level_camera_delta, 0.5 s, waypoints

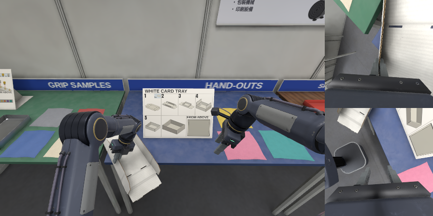R 227 497 398, -25 97 9, 34 0 94, 50. L -236 678 449, -43 86 -28, 71 51 48, 2. Base. Camera 1511, 0 61 80, 100 0 0

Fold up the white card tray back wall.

R500500500500500500500 L494498496514500479498 B500500500
